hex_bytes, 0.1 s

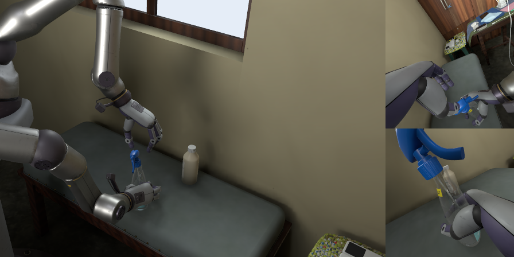R -131 936 1074, -27 55 79, 94 0 33, 39, tips 22 38 136, 24 71 139, 6 116 138, -18 116 134. L -111 728 1038, 0 100 0, -99 0 16, 42, tips 16 -22 137, 25 -81 138, 6 -81 138, -15 -82 134. Camera 989, 4 53 85, 100 -7 0

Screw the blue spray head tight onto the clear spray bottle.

800800800800800800C428008008008008008008008008008008008007E982C81881A80D7E29AA800800800800800800800800800800800800
